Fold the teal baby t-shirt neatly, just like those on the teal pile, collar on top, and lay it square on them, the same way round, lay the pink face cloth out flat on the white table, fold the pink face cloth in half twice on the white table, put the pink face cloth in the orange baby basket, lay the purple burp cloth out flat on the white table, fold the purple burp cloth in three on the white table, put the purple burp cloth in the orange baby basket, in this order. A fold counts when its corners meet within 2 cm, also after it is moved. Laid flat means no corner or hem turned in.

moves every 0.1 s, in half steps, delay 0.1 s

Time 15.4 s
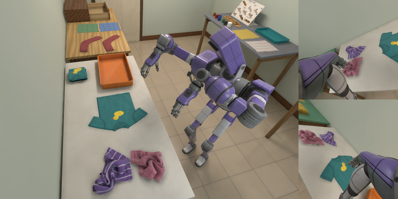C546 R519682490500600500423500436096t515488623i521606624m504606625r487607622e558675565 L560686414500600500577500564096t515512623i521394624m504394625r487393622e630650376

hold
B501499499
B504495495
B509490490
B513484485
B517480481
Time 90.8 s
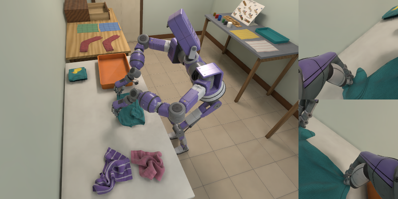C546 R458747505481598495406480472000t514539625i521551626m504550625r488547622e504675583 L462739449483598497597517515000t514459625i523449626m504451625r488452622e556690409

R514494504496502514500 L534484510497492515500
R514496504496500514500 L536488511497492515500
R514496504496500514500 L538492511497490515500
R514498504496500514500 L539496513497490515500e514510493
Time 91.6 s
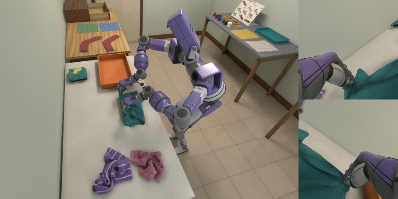C546 R462745506463592489412461474000t514540624i522551626m504550625r488547622e505680588 L477735454463592490589539525000t514459625i523449626m504451625r488452622e563695405

R516506505495500516500e499504497 L539516513495490516500
R516504505495500516500e499508497 L539518513496490514500
R516508505496500514500e502518501 L537518512497492512500
R516510505497500512500 L537518512495494511500
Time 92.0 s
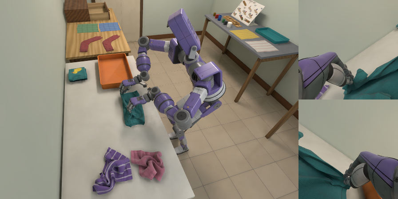C546 R465746508452587486417450476000t514540624i522551626m504550625r488547622e505682588 L484738456454587484582549529000t514459625i523450626m504451625r488452622e565700405

R514510504497500512500 L534520510495494511500
R514512504497500512500 L533526512495494511500
R514512504497500512500 L531528511495494511500e498526513
R514512504497500512500e498514492 L528526509495494508500
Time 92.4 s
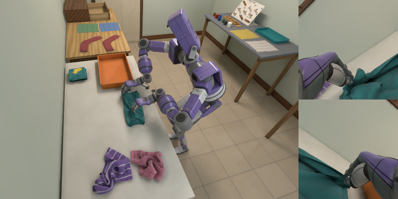C546 R468748509445582484422442477000t514540624i522551626m504550625r488547622e506686587 L492742458447582479576557531000t514459625i523450626m504451625r488452622e567706407

R511512505496500509500e498508489 L522522507497494505500
R508510503498500506500e496502488 L517520506499496504500
R503508502499500504500e496500488 L512516503498498503500
R502504501
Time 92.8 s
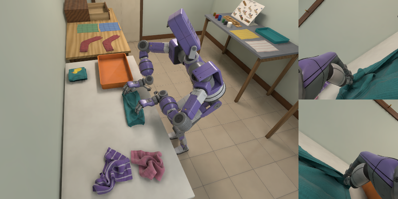C546 R470750509439577482426437478000t514540624i522551626m504550625r488547622e505688586 L496746460444579475572561533000t514459625i523450626m504451625r488452622e566711409

L502502501
hold
L500500500
hold
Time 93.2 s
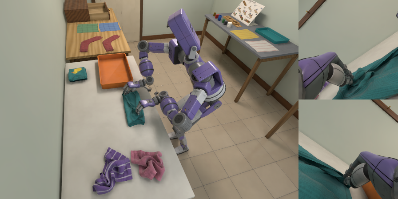C546 R470751509438577482427436478000t514540624i522551626m504550625r488547622e505688585 L497747460444578474572562532000t514459625i523450626m504451625r488453622e567712410

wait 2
R498500499 L498500499
L497500498
R497500498 L494500498
R496498499 L492500497
R494498498 L491502496502500501500
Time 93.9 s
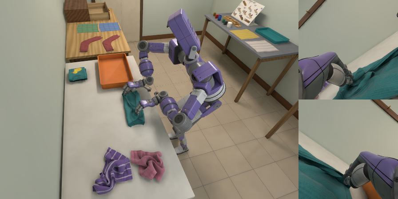C546 R470751509438577482427436478000t514540624i522551626m504550625r488547622e505688585 L496747460444579474572562532000t514459625i523450626m504451625r488453622e567711410

R494498498 L491502496
R495498497 L491502496
L491500499
R497500501 L494500498
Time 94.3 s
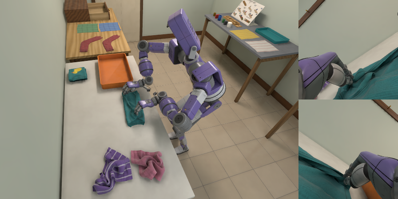C546 R469750509438577482427436478000t514540624i522551626m504550625r488547622e505688585 L494748459443578475571562532000t514459625i523450626m504451625r488453622e566711410

R497500501 L496500499
hold
L498500499
hold
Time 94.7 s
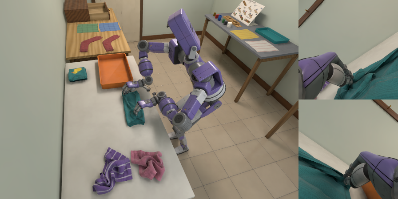C546 R469750509438577482427436478000t514540624i522551626m504550625r488547622e505688585 L493748459443578475571562532000t514459625i523450626m504451625r488453622e566711410

hold
R500500500499500497500 L500498500501500498500t505464482i496522489
R500498500499500494500t504524488i498486493m501496497r500504500 L502498501502500497500t504474488i497513494m501504497r500496500
R500496500502500494500t502505497i499501499m500507500r499514501 L502496501501498496500t502495496i499497499m500493499r499487501
R502496501502500494500t501491500i499512500m500512500r500515500 L502496501501498496500t501511499i499493499m501489500r500485500
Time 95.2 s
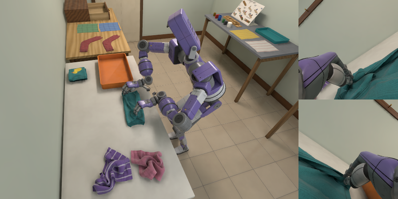C546 R469750509440578482425437478000t515540624i522551626m504550625r488548622e505687585 L494747459444579475572561533000t514459625i522449626m504450625r488452622e566711409

R502498501502500494500t500487500i499512499m500514500r500510500 L502496501502500497500t502514500i500485501m500486501r500490499
R500498500502500494500t500486501i498513499m500510501r500507499 L502498501502500497500t502516500i499486499m500489501r500493499
R500498500t500494501i499505500m500504501 Lt500507501i500492500m500495501r500496500
Rr500503500 Lt500501500i500499499m500499500
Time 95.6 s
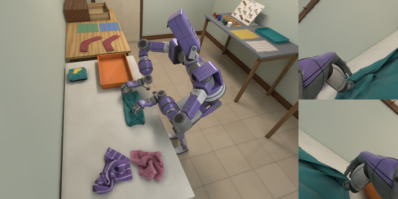C546 R469749509443580483423441478019t515530624i521564625m504565625r487562622e505685586 L494747459447581476574559534020t515470624i521436626m504436625r487438621e566710409

Rt500501500 Li500502500m500501500
hold
hold
R500498500501500496500 L498498499501502496500
R499498497503500492500 L497498501503502492500
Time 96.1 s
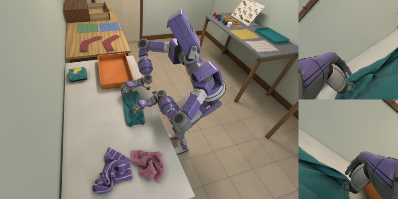C546 R469749509444581483422441478021t515529624i521565626m504565626r487565622e505685586 L494747459447581476574558534021t515471624i521435625m504435625r487435622e566710409

R499496497504500486500 L494496501506502487500
R497494498505500482500 L493496503508502484500
R497492498507500478500 L492494502509502479500
R497494498509500475500 L492494502510504478500e492474495
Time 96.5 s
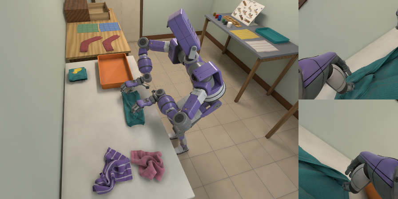C546 R469749509451586485417449476021t515529624i521565626m504565626r487565622e505682586 L493746459454586480579551535021t515471624i521435625m504435625r487435622e565708409

R498496496507498474500 L493494500509504475500
R496496495507498474500 L494496501509504475500
R497498498507500474500 L493498503509504475500
R498498496509500475500 L494498501511504476500
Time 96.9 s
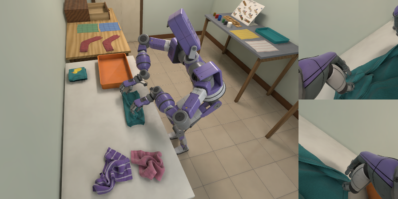C546 R469748508468594490410466473021t515529624i521565626m504565626r487565622e505675586 L492746460469594487587534536021t515471624i521435625m504435625r487435622e564704408

R498498496507500474500 L496498499511504476500
R498498496507500474500 L496498499509506475500
R497500498509500472500 L496500499509506472500
R497504498510500470500 L496504499511506469500e488480500
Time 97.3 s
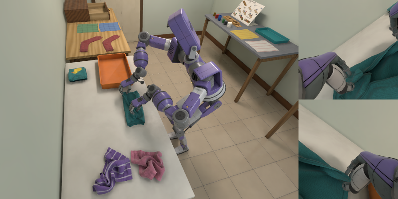C546 R469748508486599496405485472021t515529624i521565626m504565626r487565622e504669584 L492746460486599494593515535021t515471624i521435625m504435625r487435622e563700407

R497506498509500468500e495488482 L496508499511506469500
R498508496509500468500e495502485 L497510501511506469500
R501508496509500472500e494506484 L499510502510506473500
R501508498508500477500e495506485 L500508500507506478500
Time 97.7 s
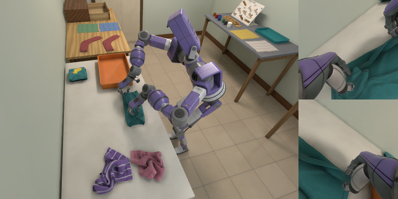C546 R469749507508600502405509471021t515529624i521565626m504565626r487565622e503667581 L492747461508600502595491530021t515471624i521435625m504435625r487435622e560697408

R503506499505500484500e496504488 L504508501505504484500
R503500499501500491500 L502502501
R508504503 L508506503499500497500
R508500503 L511500502
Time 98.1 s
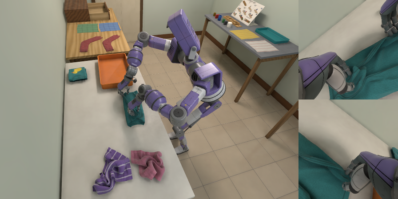C546 R470751507520598506406521472021t515529624i521565626m504565626r487565622e503668578 L493749461520598506594480527021t515471624i521435625m504435625r487435622e558697409

R511502505 L512502503
R511500505 L512502503e508494495
R514500504 L516502505
R515502503 L518500505
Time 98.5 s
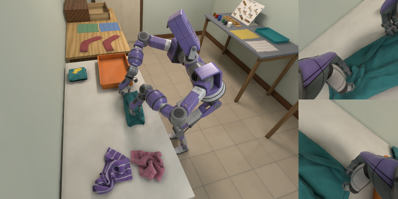C546 R472751508521598506406521472021t515529624i521565626m504565626r487565622e503667580 L495749462520598505594479527021t515471624i521435625m504435625r487435622e559697408

R516504505 L518502505
R514500504 L514500504
R511500505 L512500503
R508500503 L511500502
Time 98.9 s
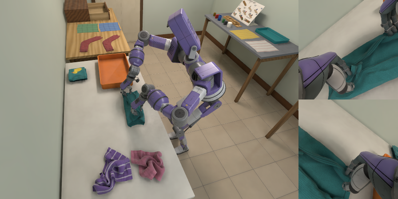C546 R475751509521598506406521472021t515529624i521565626m504565626r487565622e503667581 L499749463520598505594480527021t515471624i521435625m504435625r487435622e560697408

hold
hold
hold
hold
hold
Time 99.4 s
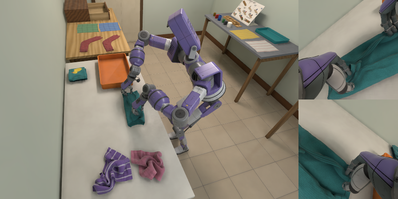C546 R476751509521598506406521472021t515529624i521565626m504565626r487565622e504666581 L500749463520598505594479527021t515471624i521435625m504435625r487435622e561697407

hold
R506500502 L506500502501500498500
R512498503501500498500 L512500503
R514498504 L517500504
R514500504502500497500 L517500504501500498500
R514500504 L516500505
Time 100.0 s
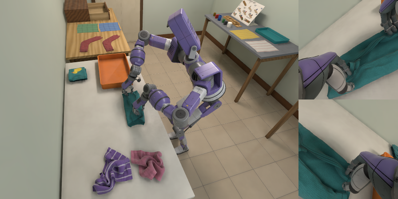C546 R478751510521598506407522472021t515529624i521565626m504565626r487565622e504666582 L502749463521598506594479527021t515471624i521435625m504435625r487435622e561697407

R514500504501500496500 L516500505501500498500
R514500504 L517500504501500498500
R514500504 L517500504
R514500504502500497500 L515502503501498498500
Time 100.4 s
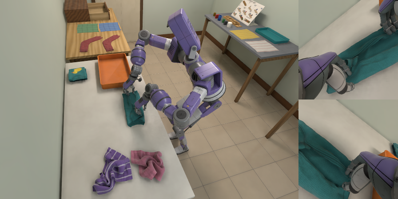C546 R481751511524597507407525472021t515529624i521565626m504565626r487565622e504666582 L506749464522597506594477527021t515471624i521435625m504435625r487435622e563697406

R514500504 L515502503
R515500503502500497500 L516500505501500498500
R512498503e501504506 L516500505
R508498503 L509500504501500498500
